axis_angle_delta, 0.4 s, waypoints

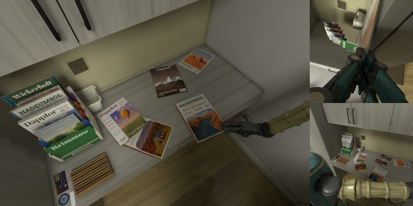R 559 -428 5, 57 82 -1, 0 -1 -100, 3. Base. Camera 340 66 909, 52 -20 -83, -46 -89 -7

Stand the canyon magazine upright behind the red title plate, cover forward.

position: -0.1 0.8 5.1; rotation: 0.52 -0.77 -0.37 6.6; gripper: 0.0
base: 0.0 0.0 0.0
